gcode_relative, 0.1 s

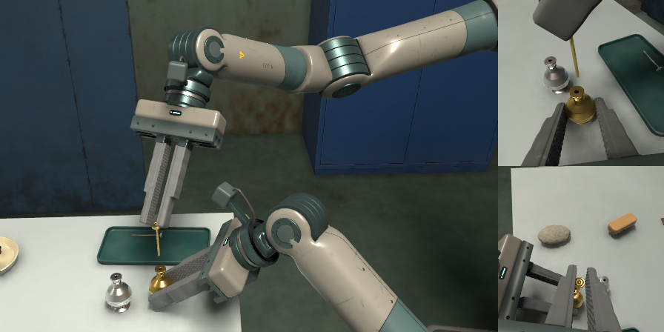R 722 304 156, 11 69 -72, 99 -16 0, 14. L 716 308 22, 76 -8 -64, -11 -99 0, 40. Camera 512 904 634, 11 -84 -53, -99 -13 1

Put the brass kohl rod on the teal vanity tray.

T1 G91 G1 X1.8 Y-4.9 Z-3.2 A1.8 B-0.7 C-2.5 S8.9
T2 G91 G1 X0.0 Y0.0 Z0.0 A0.0 B0.0 C0.0 S31.6
